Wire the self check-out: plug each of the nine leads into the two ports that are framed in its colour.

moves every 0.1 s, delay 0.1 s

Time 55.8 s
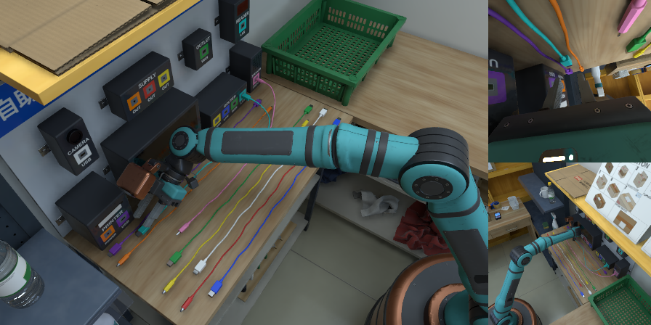C551 R436717375445559441573500432030

R502513500
R502508500
R501504500500500500470
hold
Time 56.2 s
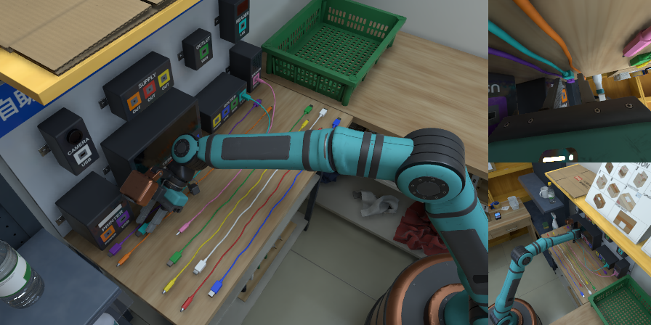C551 R436722375445559441573500432030

hold
hold
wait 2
R501483501
R503466503
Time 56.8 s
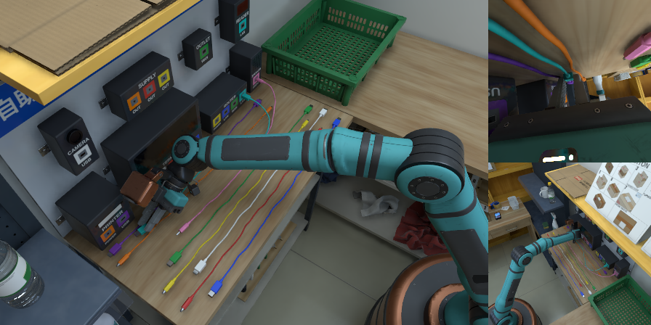C551 R436723375445559441573500432016

R509444512
R517432522
R525430535
R532433545
